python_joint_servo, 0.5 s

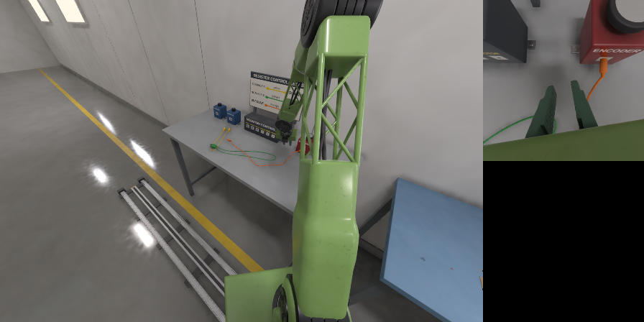R joints 10 32 119 -72 16 90, 804 -199 73, 34 -33 -88, -54 -83 10, 27. Torso joints 575. Base. Head -7 41. Camera 23 185 654, 75 -9 -66, -12 -99 0
arm.servo_j([0.178, 0.563, 2.068, -1.262, 0.283, 1.563])
arm.gripper.move(0.027)
torso.move(0.575)
base.move(0.000, 0.000, 0.000)
head.move(-0.121, 0.721)

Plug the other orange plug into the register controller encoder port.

arm.servo_j([0.067, 0.583, 1.961, -0.682, 0.315, 0.745])
